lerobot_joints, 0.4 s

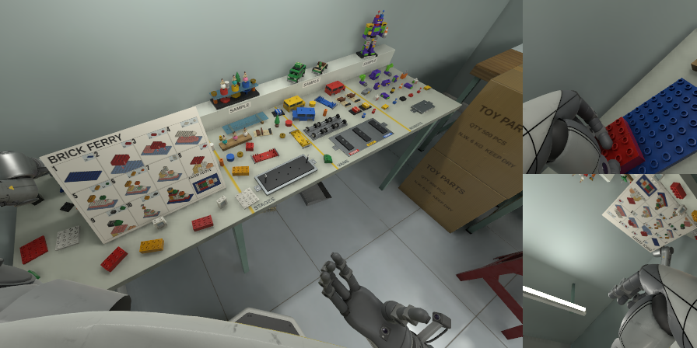R joints -43 20 -24 127 -39 62 -129, 225 -136 334, 12 28 95, 44 85 -31, 104, tips 9 -10 133, 25 112 135, 7 113 135, -11 113 131. L joints 17 83 -69 69 33 -7 83, 479 788 27, 2 1 -100, -86 -51 -2, 8, tips 17 -33 121, 19 -65 122, 7 -49 67, -11 -46 60. Torso joints 811. Base. Camera 121 11 702, 60 12 -79, 19 -98 0
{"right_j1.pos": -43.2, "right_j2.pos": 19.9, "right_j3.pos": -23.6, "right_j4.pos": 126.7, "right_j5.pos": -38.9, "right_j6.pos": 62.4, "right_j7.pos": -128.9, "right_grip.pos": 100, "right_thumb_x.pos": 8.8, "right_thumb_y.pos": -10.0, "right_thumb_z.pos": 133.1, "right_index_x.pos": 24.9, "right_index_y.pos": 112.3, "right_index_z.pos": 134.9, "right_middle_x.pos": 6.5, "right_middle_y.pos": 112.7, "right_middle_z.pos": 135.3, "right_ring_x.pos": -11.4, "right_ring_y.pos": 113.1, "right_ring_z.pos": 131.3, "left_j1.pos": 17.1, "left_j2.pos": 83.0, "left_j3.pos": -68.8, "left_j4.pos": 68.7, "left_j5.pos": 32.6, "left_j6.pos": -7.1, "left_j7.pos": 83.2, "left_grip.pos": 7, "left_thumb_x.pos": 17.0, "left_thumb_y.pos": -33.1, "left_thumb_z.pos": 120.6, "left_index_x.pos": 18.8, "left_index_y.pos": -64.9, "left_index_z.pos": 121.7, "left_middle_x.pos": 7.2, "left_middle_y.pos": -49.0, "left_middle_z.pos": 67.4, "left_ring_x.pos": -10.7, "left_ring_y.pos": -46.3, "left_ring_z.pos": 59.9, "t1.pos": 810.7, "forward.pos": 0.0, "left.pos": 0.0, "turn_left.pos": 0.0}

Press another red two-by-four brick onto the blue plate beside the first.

{"right_j1.pos": -43.1, "right_j2.pos": 19.9, "right_j3.pos": -23.7, "right_j4.pos": 127.0, "right_j5.pos": -39.1, "right_j6.pos": 62.0, "right_j7.pos": -128.6, "right_grip.pos": 100, "right_thumb_x.pos": 8.8, "right_thumb_y.pos": -9.9, "right_thumb_z.pos": 133.1, "right_index_x.pos": 24.9, "right_index_y.pos": 112.2, "right_index_z.pos": 134.9, "right_middle_x.pos": 6.5, "right_middle_y.pos": 112.7, "right_middle_z.pos": 135.4, "right_ring_x.pos": -11.4, "right_ring_y.pos": 113.0, "right_ring_z.pos": 131.4, "left_j1.pos": 17.2, "left_j2.pos": 82.8, "left_j3.pos": -69.4, "left_j4.pos": 68.7, "left_j5.pos": 32.9, "left_j6.pos": -7.1, "left_j7.pos": 82.7, "left_grip.pos": 0, "left_thumb_x.pos": 17.0, "left_thumb_y.pos": -35.0, "left_thumb_z.pos": 120.2, "left_index_x.pos": 18.8, "left_index_y.pos": -64.0, "left_index_z.pos": 121.3, "left_middle_x.pos": 7.2, "left_middle_y.pos": -48.6, "left_middle_z.pos": 67.6, "left_ring_x.pos": -10.7, "left_ring_y.pos": -45.9, "left_ring_z.pos": 60.2, "t1.pos": 809.3, "forward.pos": -0.1, "left.pos": 0.2, "turn_left.pos": 0.0}
